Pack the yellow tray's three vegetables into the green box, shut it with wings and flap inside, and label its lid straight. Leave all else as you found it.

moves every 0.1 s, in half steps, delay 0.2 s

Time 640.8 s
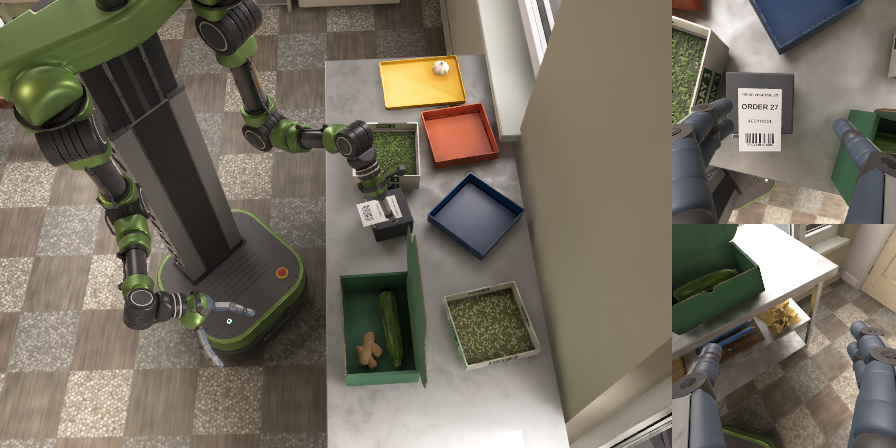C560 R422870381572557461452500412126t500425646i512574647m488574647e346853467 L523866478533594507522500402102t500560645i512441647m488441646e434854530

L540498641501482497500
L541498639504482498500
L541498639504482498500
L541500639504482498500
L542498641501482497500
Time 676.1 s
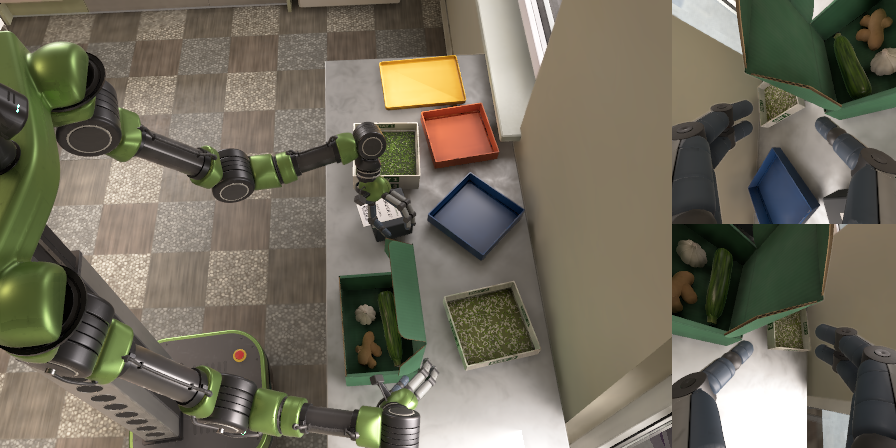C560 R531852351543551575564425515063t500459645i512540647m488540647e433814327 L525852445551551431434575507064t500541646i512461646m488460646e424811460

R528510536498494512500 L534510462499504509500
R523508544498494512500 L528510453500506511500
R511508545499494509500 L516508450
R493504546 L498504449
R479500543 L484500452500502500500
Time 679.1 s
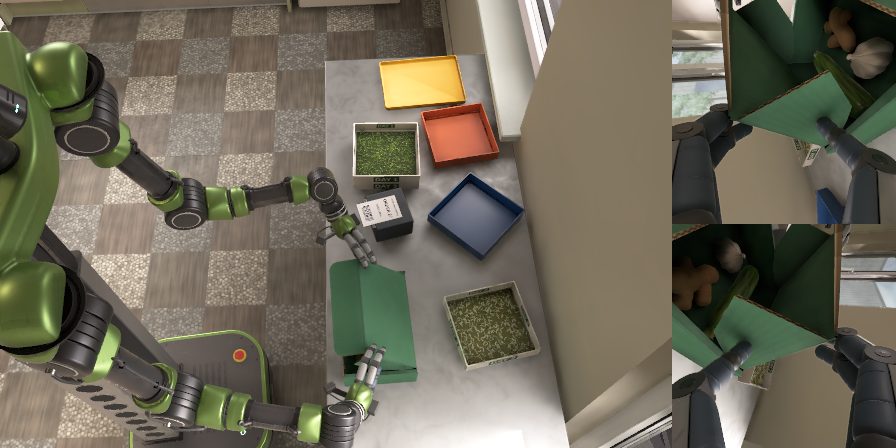C560 R510867363539526588501404528064t500458645i512539646m488540647e403827332 L505868428551526418496596527065t500542646i512460646m488460646e394826450

R549450488473480509500t500501500i500502500 Lt500498500
R556450504470476511500t500500499
R554458525468474511500
R547474554466474512500
R534494586468476511500
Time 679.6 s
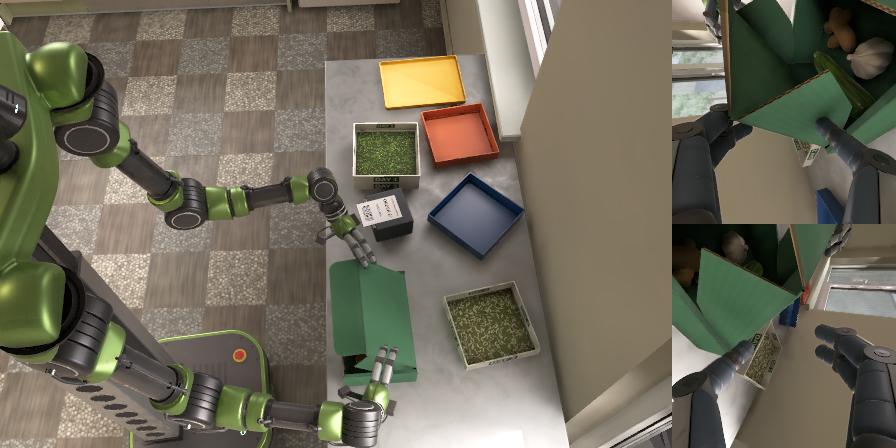C560 R519859360527541587502409542063t500460646i512539646m488540647e420822331 L505868428551526418496596527064t500541645i512460646m488460646e393826450

R525512611470476511500
R519522627472478510500
R515528633472478510500 Li500504500
R511530630472480510500
R505530615475482508500 Lt500499501
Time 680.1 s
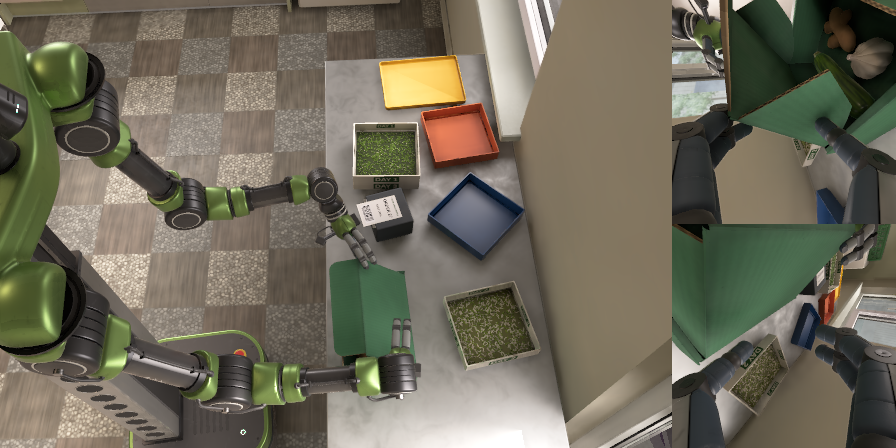C560 R525860380508561579499421561063t500459645i512540646m488540647e436813341 L505868428551526418496596527064t500541645i512460646m488460646e393826450

R497530590483486505500
R488530559488490503500 L498498501
R483526531
R484518513 L499490507
R488510503 L495482515500498500500i500504500
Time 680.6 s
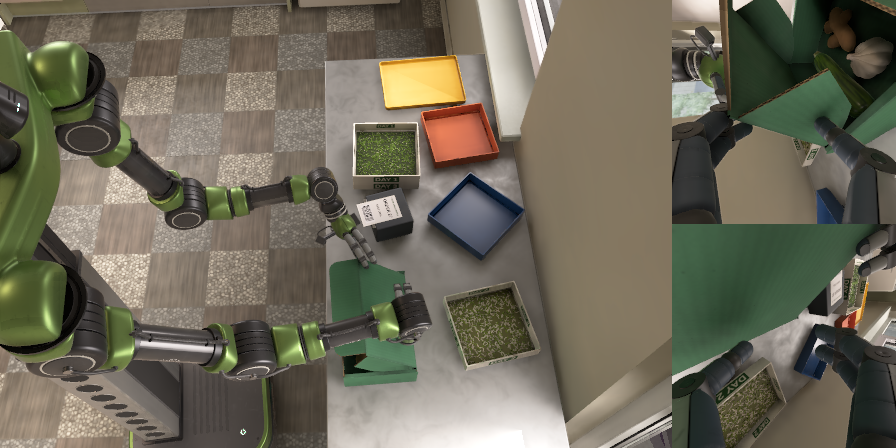C560 R525868400496572569495431572063t500459645i512540646m488540647e443806352 L505868428551526418496596527063t500541646i512460647m488460646e393826450

R491504499 L482464523500494500500
L461442525499486503500
Rt500499501 L438422522498480505500t500500499i500499500
Rt500498501 L419408515499474507500i500497500
R493502499 L411406501499470509500
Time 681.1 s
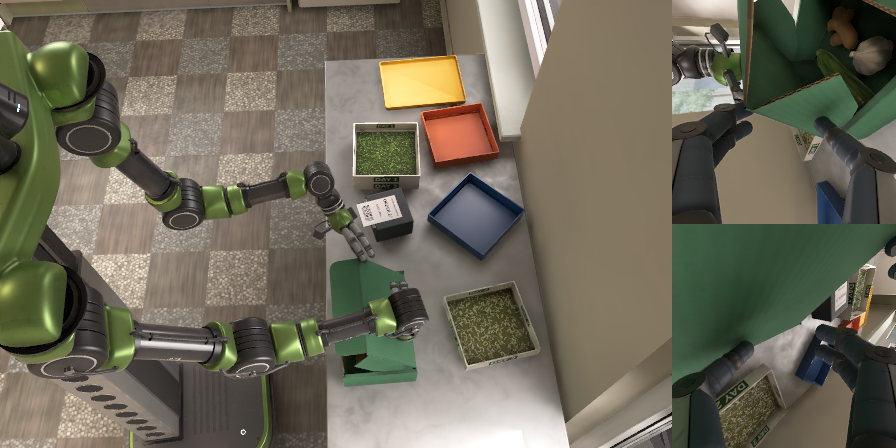C560 R524869401496572569495431572062t500460645i512540646m488540647e442807352 L502862432554526420493596527061t500540646i512463647m488460646e387828450

L416410486499470509500t500501500
Rt500497500 L433430461499472507500
R496502500 L457454429499474507500
Rt500496500 L479478400499474507500
Rt500495500 L494496377499476507500
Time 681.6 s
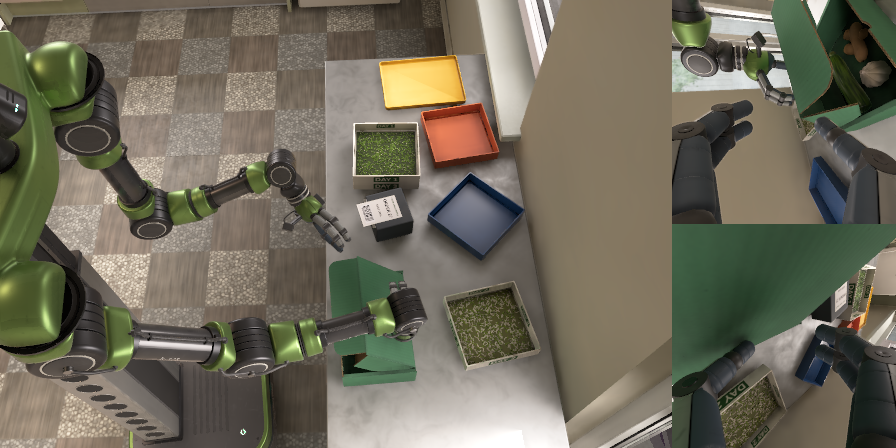C560 R524869401496572569495431572062t500461645i512540646m488540647e442807352 L486844428569531434481595524063t500541645i512461647m488460646e368829445

L503506368500478504500
L506514370500480504500
Rt500495500 L507520384500482504500
L508530405499488503500
Rt500494501 L511540433499492503500
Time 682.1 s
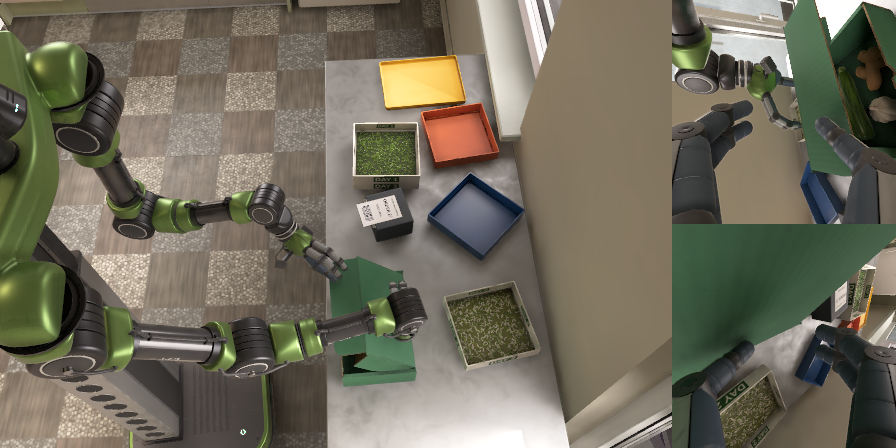C560 R524869401496572569495431572062t500460645i512540646m488540647e442807352 L486845405577534446474594521063t500541645i512461647m488460646e365829446

L515548459
L520550481
Rt500496500 L526548494
R495502498 L530542498t500502500
R495502498 L532536499
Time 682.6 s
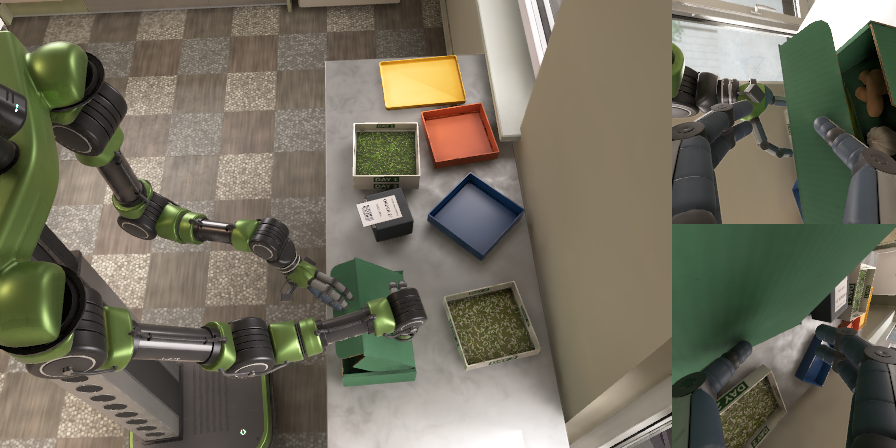C560 R523869401496572569495431572065t500457646i512540646m488540647e442807352 L489854394579535449471594519062t500540645i512461647m488460646e369829445

R495502498503500501500t500498500 L528530499
R495502498 L522522500t500503501
R495502498 L513514499
Rt500499499 Lt500504501
L503502501
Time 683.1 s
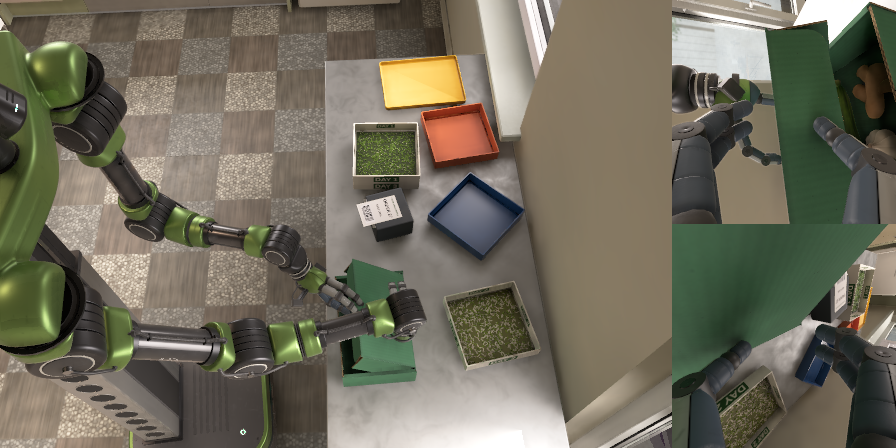C560 R523870401496572570495430572065t500457646i512540646m488540647e441807352 L495860394579535449471594519063t500540645i512461647m488460646e374829444

hold
Lt500502500
hold
Lt500501500
Rt500499501 L498504501
R493502499501500502500 L494510500
R492506497503500501500 L487520501501498497500
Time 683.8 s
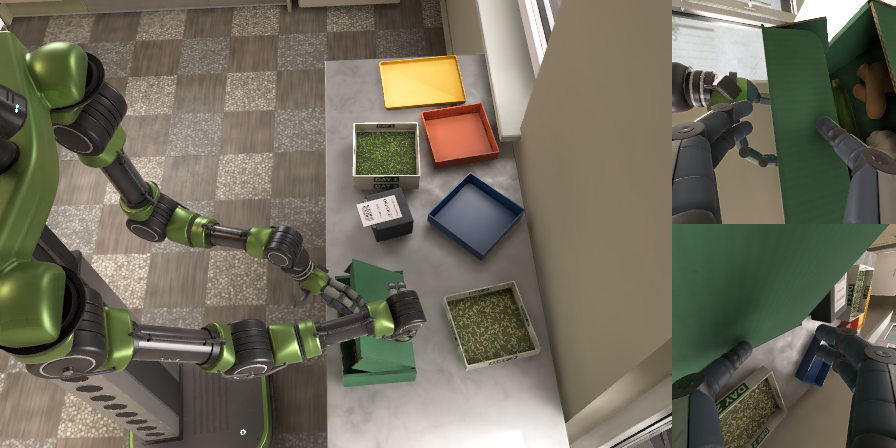C560 R523870401496572570495430571064t500458645i512540646m488540647e441807352 L495861394579535449471594519065t500542646i512461647m488460646e374829444

R490508498505498502500 L483528501t500500499
R488510497507498501500 L480534500499498498500
R488512497507498501500 L482534499
R488512497507500501500 L484536498
R488512497508500503500 L485536500
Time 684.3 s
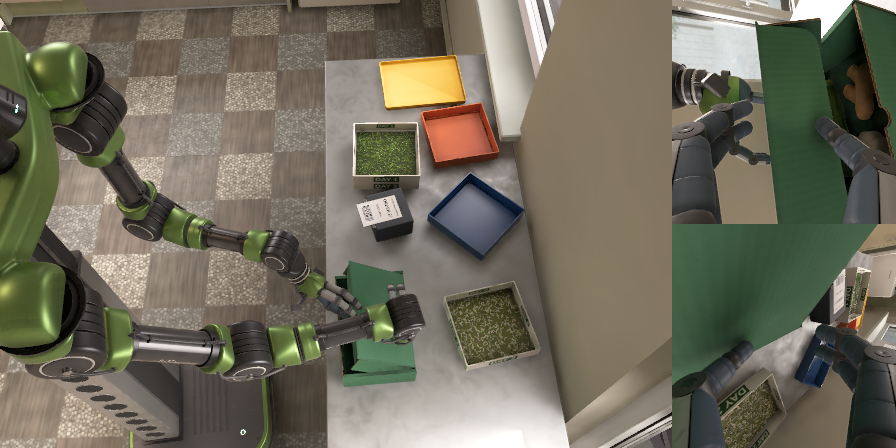C560 R522871400495570572494428569063t500460646i512540646m488540647e441808351 L492867394579534450471594518064t500542645i512461647m488460646e371829445

R488514497510500502500t500497500 L483536501t500499501
R488514498 L482532499
R487514499507500501500t500496500 L476522499
R489514500 L470510502
R489514500 L464498507
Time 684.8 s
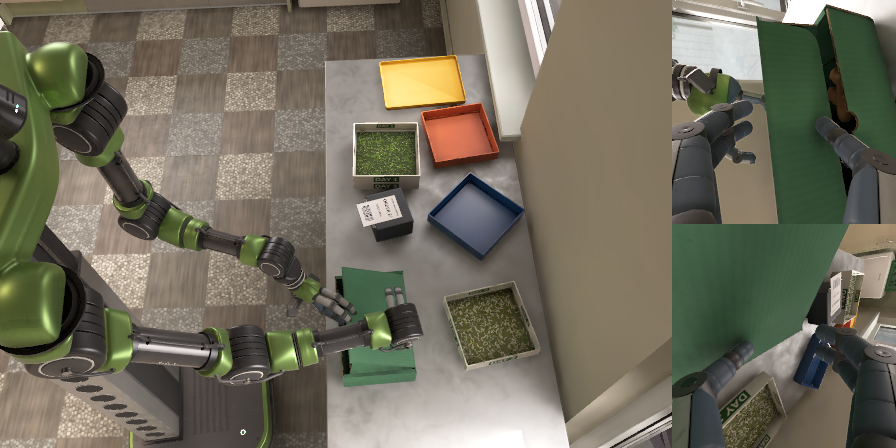C560 R521873399494566575494425566062t500460645i512540646m488540647e439809349 L489874394579534450471594518064t500542646i512461647m488460646e368829446

R489516500t500494501 L461488515
R490518502 L462482529t500498500
R492520501t500493501 L466478543t500499500
R492522501 L471476556
R494522500t500493500 L474474563500498500500
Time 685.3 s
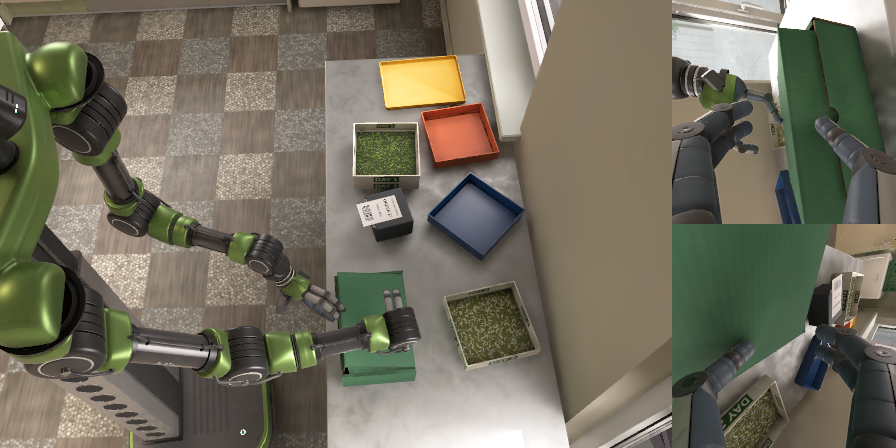C560 R520876399494565576495424565062t500461646i512540646m488540647e439810349 L482872398580534450471594518063t500541646i512461647m488460646e360829448

R496522500 L480480571500492500500
R496518500t500493500 L487486577500486500500
R496512500 L495498587501478497500
R496506502 L502506592501472497500
R496496502 L506514595501466497500
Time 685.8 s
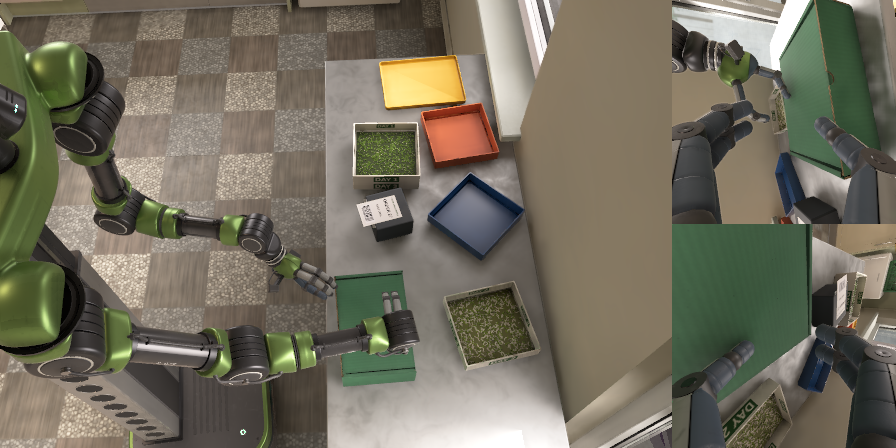C560 R519879399494565576495424565062t500461645i512540646m488540647e439809349 L478868413583534455470594516063t500541646i512461647m488460646e352828448

R496482500t500491500 L510516596499464498500
R495470489503500501500 L510516596499464498500
R496460471 L509518598499462498500
R496462445504500500500t500501500 L508522605501460497500
R496470424504500500500t500505500 L509528613501456497500
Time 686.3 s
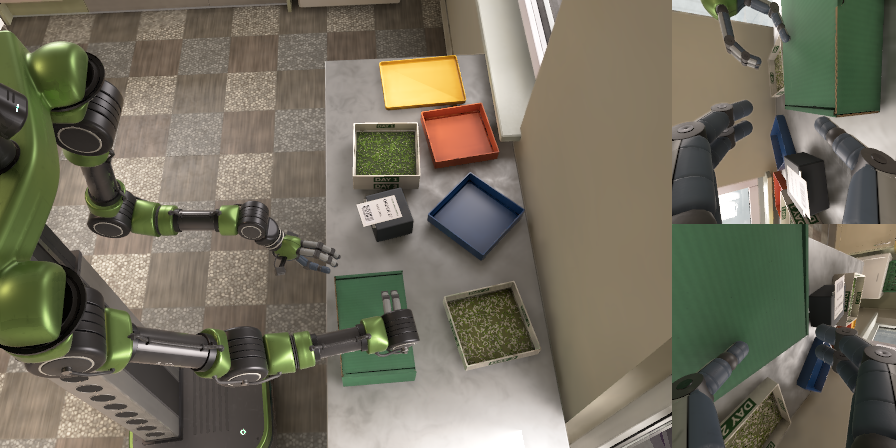C560 R519874397494565576495424564070t500453645i512540646m488540647e438811348 L481872436592533479468594507063t500541646i512461647m488460646e349827445

R495480406504500500500t500506500 L511532619501454497500
R496486398504500500500 L515536622499452498500
R495490396504500500500 L514540620499452498500
R495490402504500500500 L512538615499454498500
R497490421504500500500 L509530594501464497500
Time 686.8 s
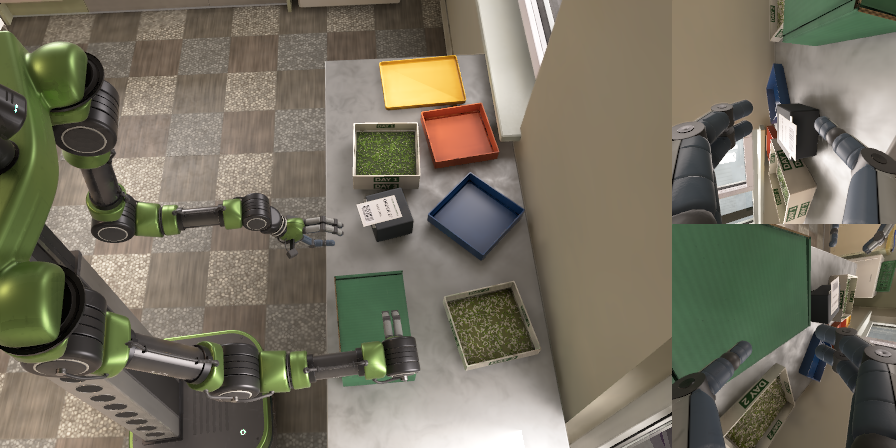C560 R518871377494562578495422562064t500458645i512540646m488540647e435814340 L484880461595531510469595497063t500541646i512461647m488460646e352828443

R496492443 L505522569500474500500
R497496467 L504512540500484500500
hold
hold
hold
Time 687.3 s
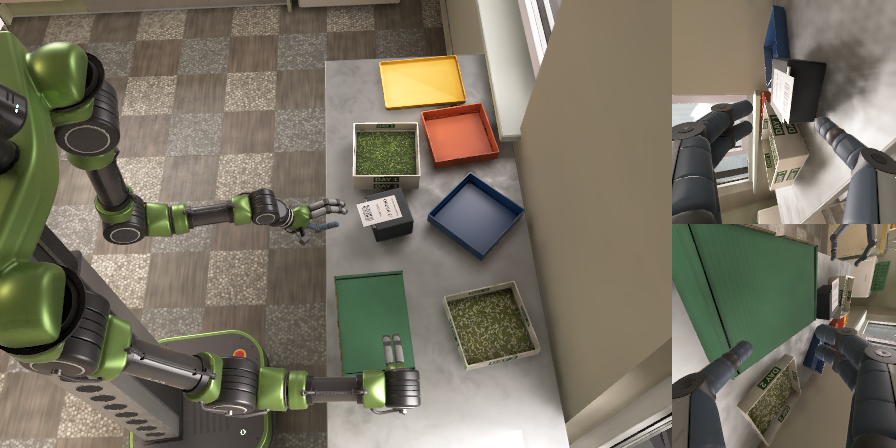C560 R518870368494561579496421561064t500458645i512540646m488540647e434814335 L485883473592531524470595492063t500541646i512461647m488460646e357828442

hold
L505506502t500496500i500504500m500504500
L514514503t500488500i500512500m500512500
L526524506t500488500i500512500
L534530509t500488500i500512500m500512500
L541530511t500497499i500502499m500502500
